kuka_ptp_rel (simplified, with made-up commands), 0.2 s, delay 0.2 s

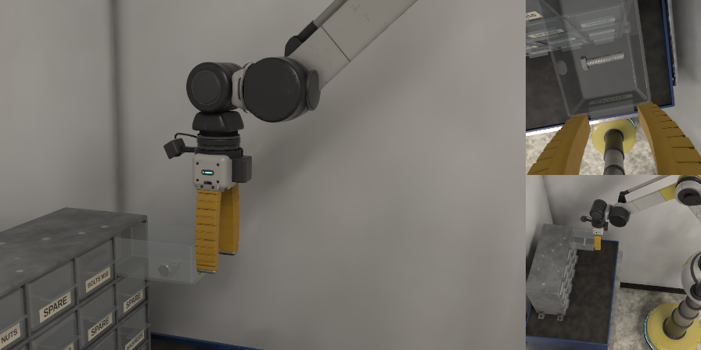R joints -36 45 132 0 90 -9, 529 367 257, 0 0 -100, 71 -71 0, 66. Torso joints 446. Camera -210 699 547, 86 -47 -19, -48 -88 2

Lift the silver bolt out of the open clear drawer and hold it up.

PTP_REL {A1 0.02, A2 -2.55, A3 -2.50, A4 -0.02, A5 0.03, A6 3.73}
GRIP(65.7)
